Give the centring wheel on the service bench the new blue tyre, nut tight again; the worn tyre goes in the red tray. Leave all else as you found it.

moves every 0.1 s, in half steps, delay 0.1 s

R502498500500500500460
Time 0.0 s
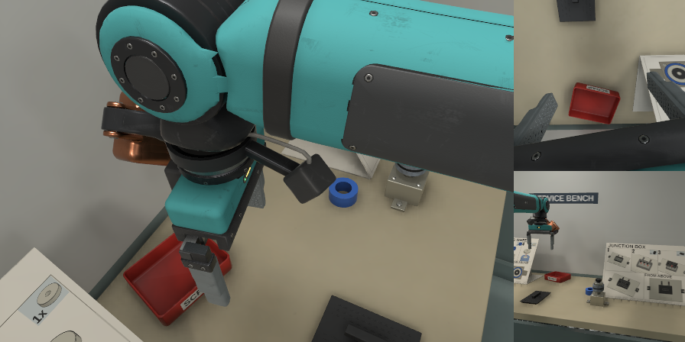C546 R484584302500600500470500405110

R515498510500510500460
R538498530500526500460
R560496547500540500468
R573496560500546500500
R578498565500548500500
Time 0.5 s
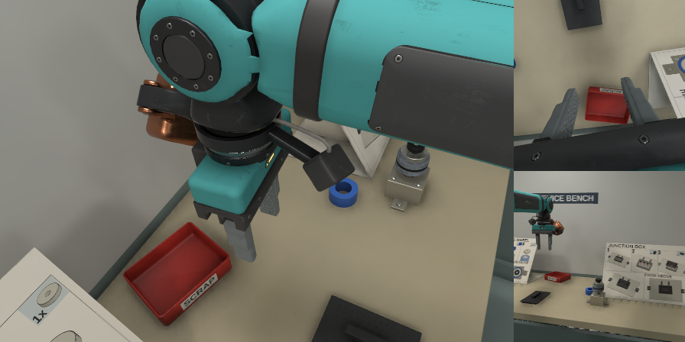C546 R491584308500600500455500411053

R578498567502548500500
R581498569502548500500
R581498569502546500500
R581498569502546500500
R580498567502546498500
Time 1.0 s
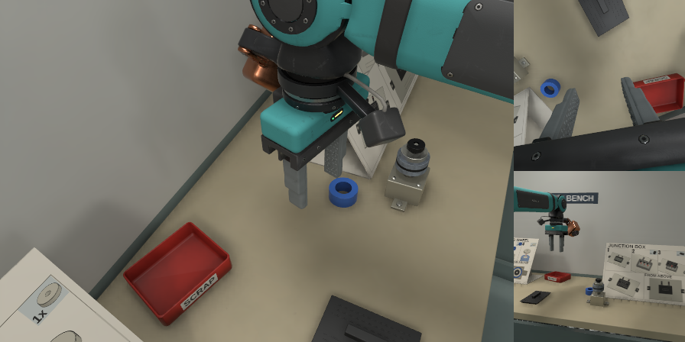C546 R508584323499600499426499433053

R580498567502548498500
R580498567500548498500
R580498567500548500500
R580498567502548500500
R581498569502548498500
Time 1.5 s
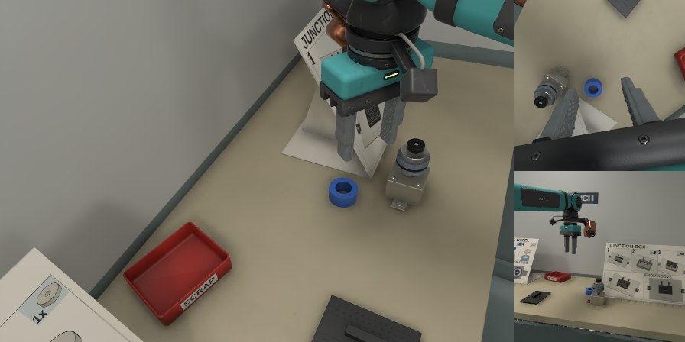C546 R526584338499600499407499464053

R581498569502546498500
R581502569502546498500
R580506567502546498500
R578518563502548498500
R571536560500548498500
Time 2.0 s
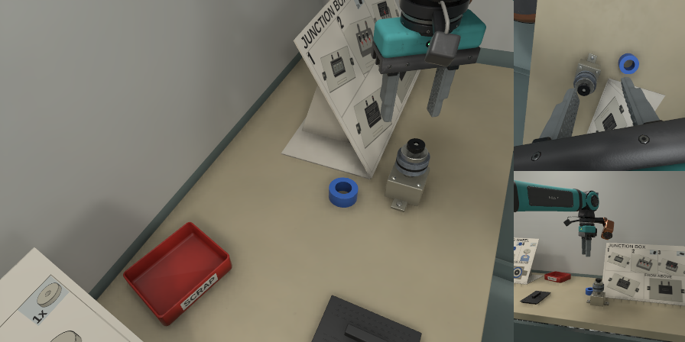C546 R543585353500600500400500500053

R556552546500548500500
R538562530502548500500
R520552514502538498500
hold
hold
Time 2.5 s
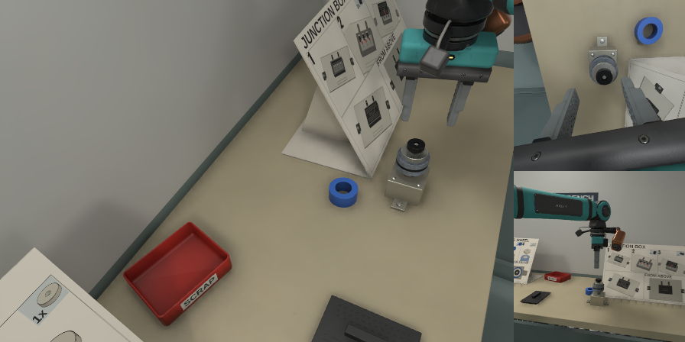C546 R553596361500600500406500533053

hold
R502498498
hold
hold
R504496496
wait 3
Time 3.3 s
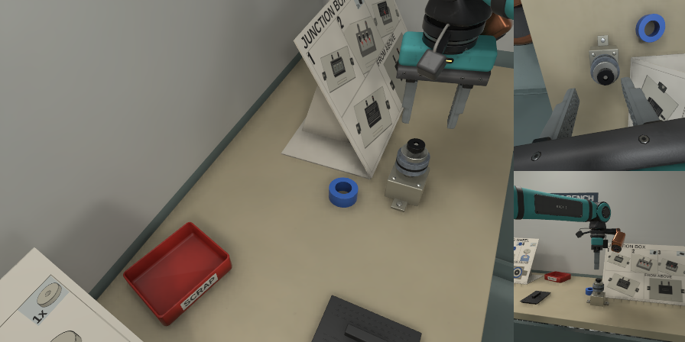C546 R553597361500600500406500534053

R500502500
R499520508
R498544516
R498566516
R499576508
R502562500
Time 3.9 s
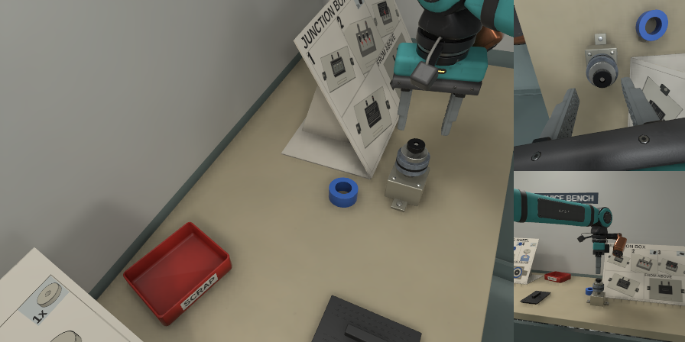C546 R553604363500600500406501534053

R502544498
R502522498
hold
hold
hold
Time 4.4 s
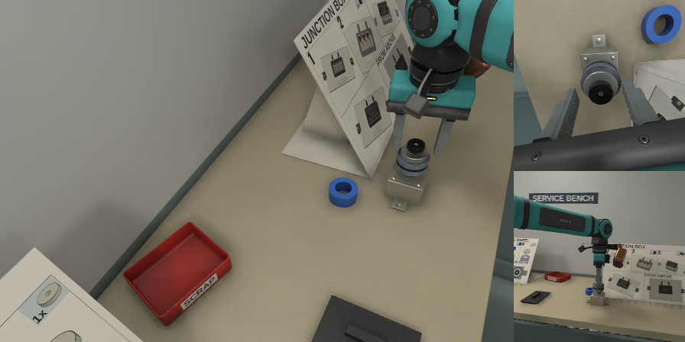C546 R553613364500600500406500534053

R502496496500500500460
R502496496500500500460
R502496498500500502460
hold
R505498495500494500500
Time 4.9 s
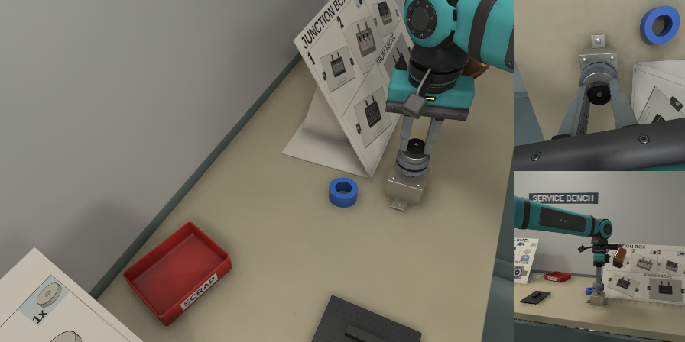C546 R552613364500600500406500534026

R504498496500456500500
R504496496500414500500
R504496496500384500500
R504496498500374500500
R504496498500372500500
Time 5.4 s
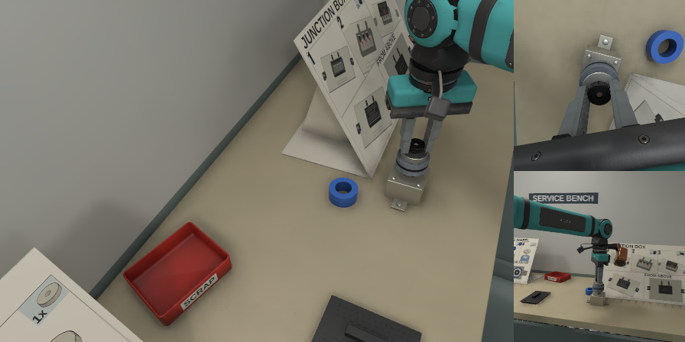C546 R552613364500600500400500494026

R504496498500372500500
R504496498500372500500
R504496498500372500500
R504496498500372500500
R504496498500372500500
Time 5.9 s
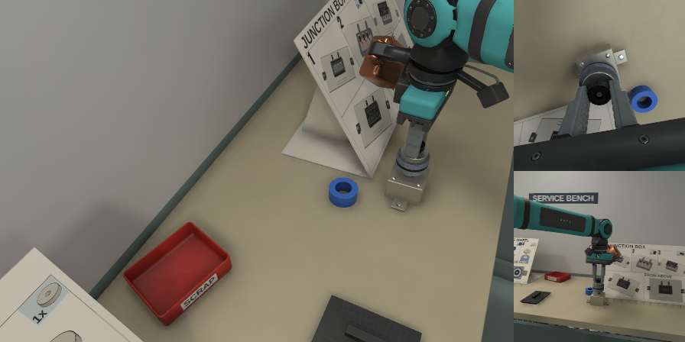C546 R552613364500600500449500414026

R504496498500370500500
R504496498500370500500
R504496498500372500500
R504496498500372500500
R504496498500372500500
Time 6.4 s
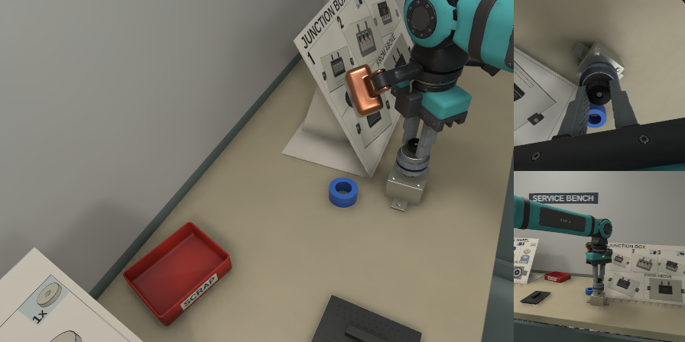C546 R552613364500600500544500410026

R504496498500370500500
R504496498500372500500
R504496498500378500500
R504496498500416500500
R504496498500456500500
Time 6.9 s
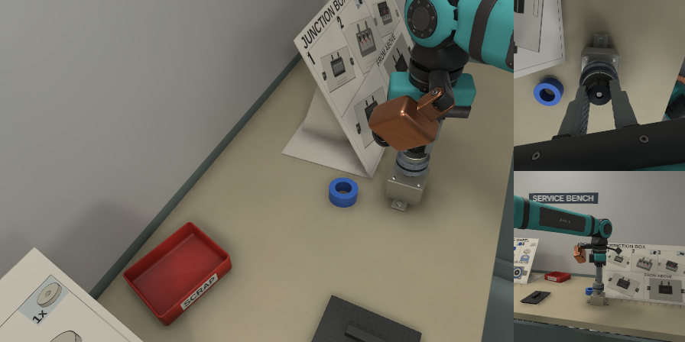C546 R552613364500600500599500486026

hold
hold
hold
R504496498500500500511
hold
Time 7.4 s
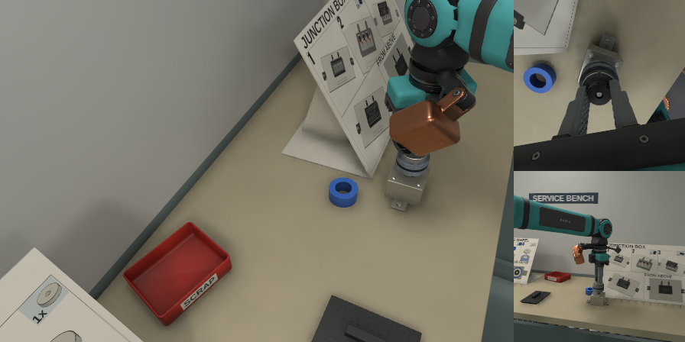C546 R552613364500600500600500505026

hold
hold
R500498498500508500500
R500498498500546500500
R502498496500590500500
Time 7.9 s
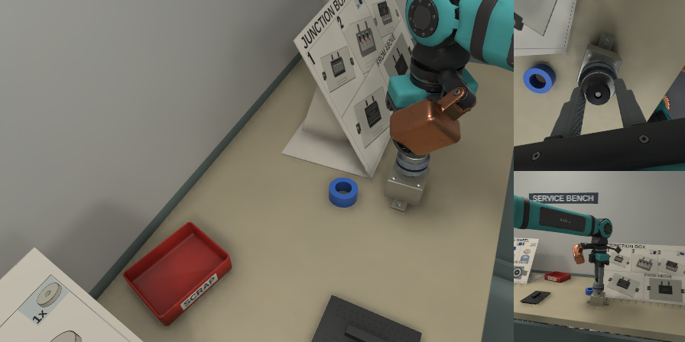C546 R552613364500600500600500502037

R502498496500622500500
R502498498500632500500
R502498498500636500500
R502498498500636500500
R502498498502636500500
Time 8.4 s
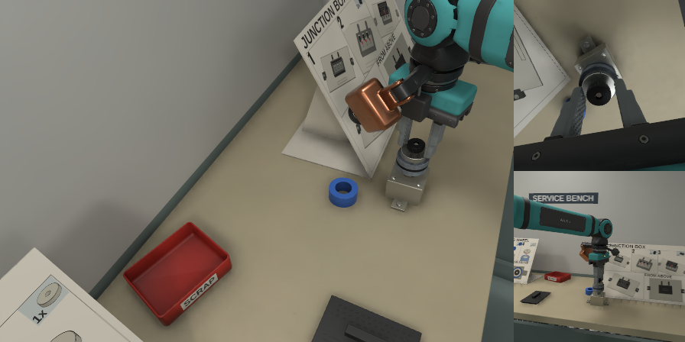C546 R552613364500600499561499421037

R502498498502634500500
R502496498502634500500
R502496496502634500500
R500496496502636500500
R500498498500636500500
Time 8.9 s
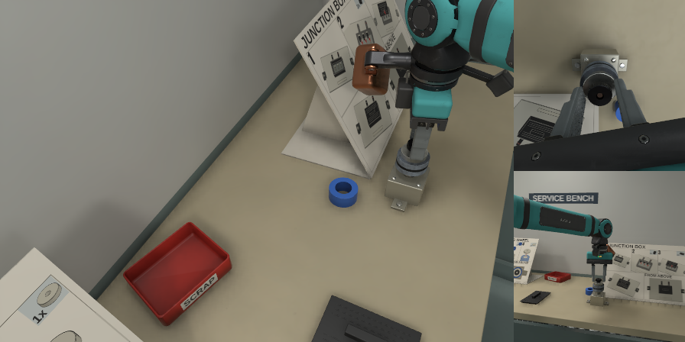C546 R552613364500600500463500407037

R502498498500636500500
R502498498500634500500
R502498498502634500500
R502498498502634500500
R502498498502634500500
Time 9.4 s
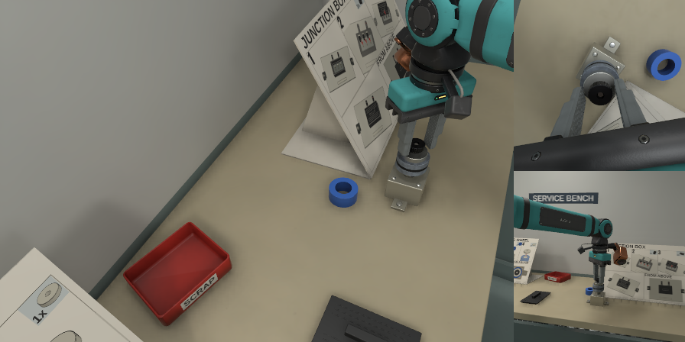C546 R552613364500600500401500486037

R502496498500636500500
R500496498500636500500
R500498498500636500500
R500498498500634500500
R502498498500634500500
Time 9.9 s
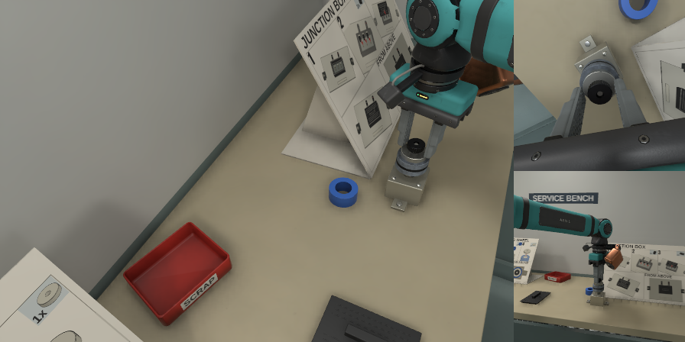C546 R552613364500600500438500578037

R502496498500634500500
R502498498498634500500
R502498498498636500500
R502498498498628500500
R502496498500588500500
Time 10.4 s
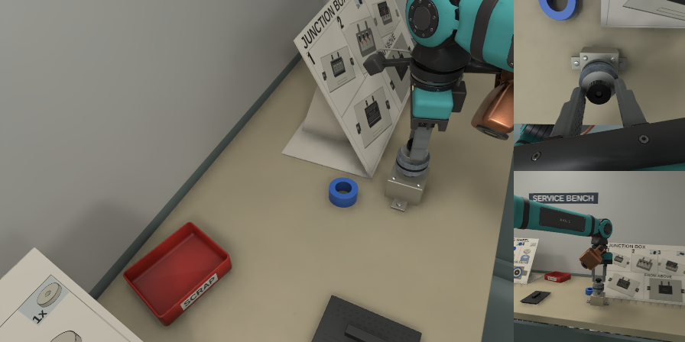C546 R552613364500600500536500593037

R502496496500544500500
hold
hold
R500498498
R500498498500500500464
hold
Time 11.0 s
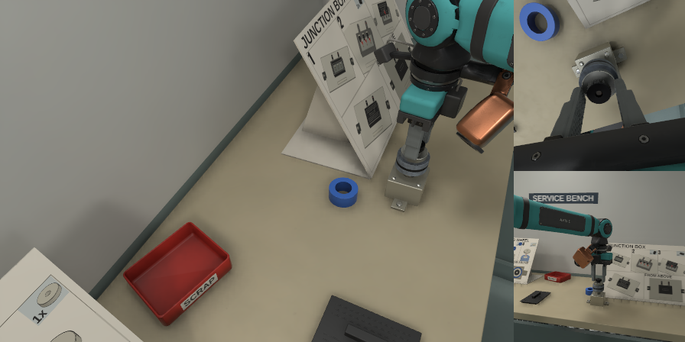C546 R552613364500600500561500579037

R502498498
hold
R502498498500492500500
R502498498500452500500
R502498498500408500500
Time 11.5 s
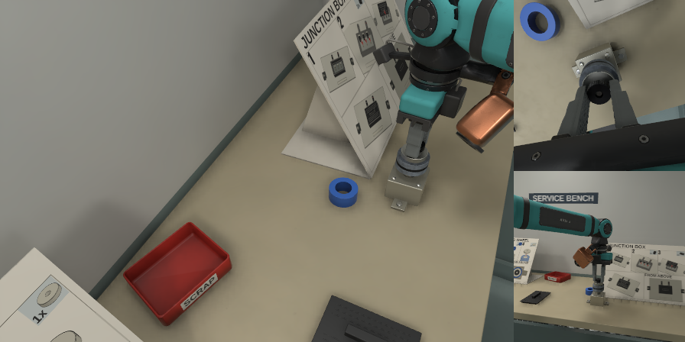C546 R552613364500600500559500581026

R502498498500378500500
R502498498500368500500
R502498498500366500500
R502498498500366500500
R502498496500366500500
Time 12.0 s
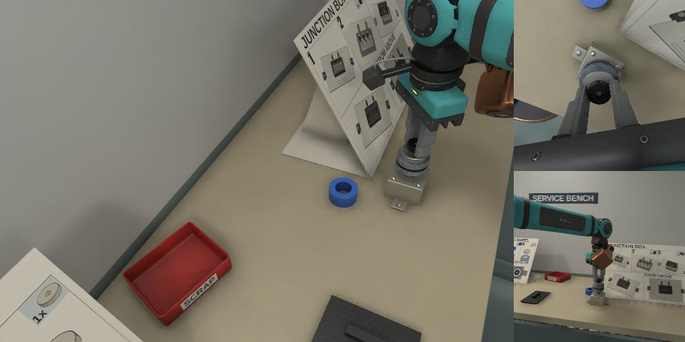C546 R552613364500600500470500595026

R502498496500364500500
R502498496500364500500
R502498496500364500500
R502498496500366500500
R502498496500366500500
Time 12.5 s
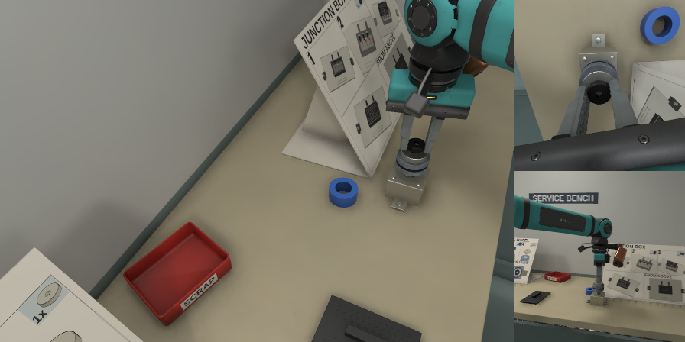C546 R552613364500600500403500522026

R502498496500366500500
R502498496500364500500
R504498496500364500500
R504498496500364500500
R504498496500366500500
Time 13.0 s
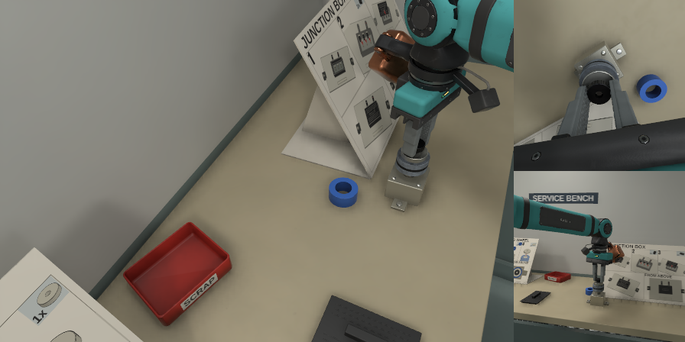C546 R552613364500600500432500427026

R504498496500366500500
R504498496500366500500
R504498498500364500500
R504498498500364500500
R504498498500364500500
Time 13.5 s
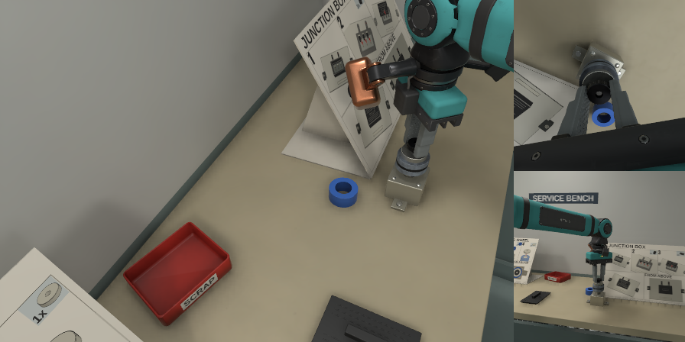C546 R552613364500600500528500404026

R504498498500366500500
R504498498500366500500
R504498498500366500500
R504498498500372500500
R502498498500410500500
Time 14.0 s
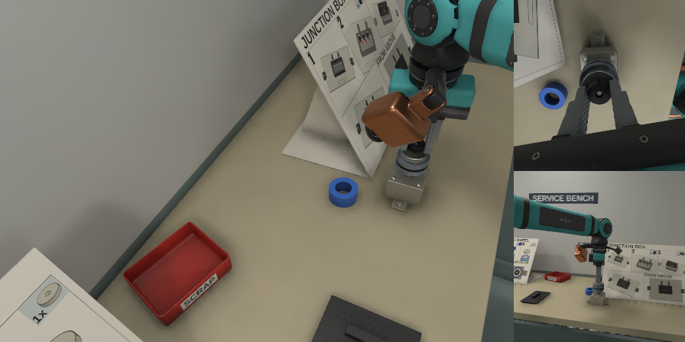C546 R552613364500600500597500476026

hold
hold
R502498500500498500500
hold
hold
R502498500500500500510
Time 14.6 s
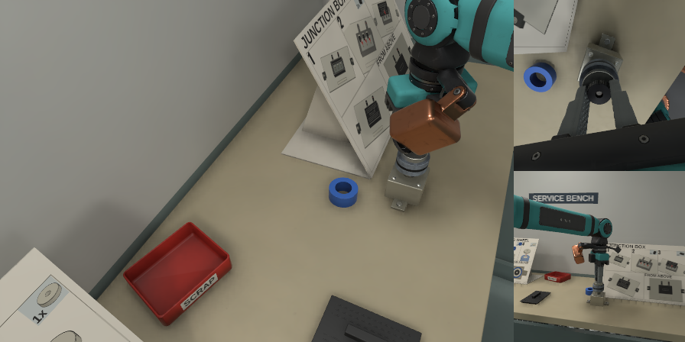C546 R552613364500600500600500505026

hold
R502498498
hold
R502496496500508500500
R502496498500544500500
R502498498502586500500
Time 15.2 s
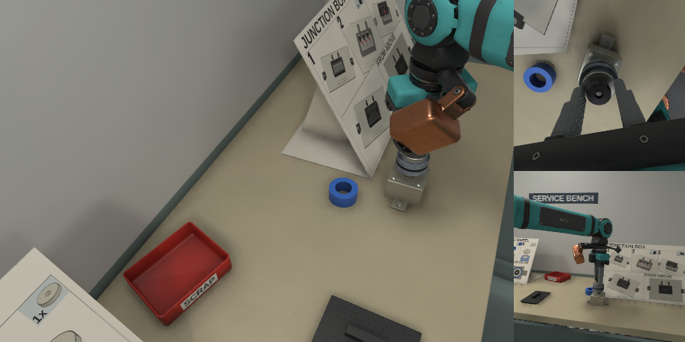C546 R552613364500600500600500504036

R502498498502616500500
R502498498500626500500
R502496498500626500500
R502498498500628500500
R502498498502628500500
